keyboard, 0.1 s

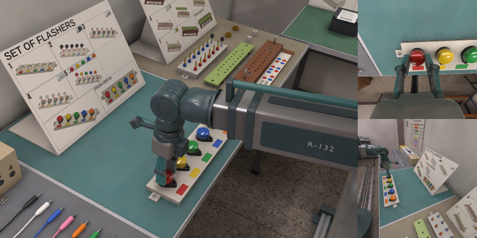R 16 727 673, 0 100 0, 51 0 86, 36. Camera 771, 4 63 77, 100 -6 0

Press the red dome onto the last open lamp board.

> f1 x10
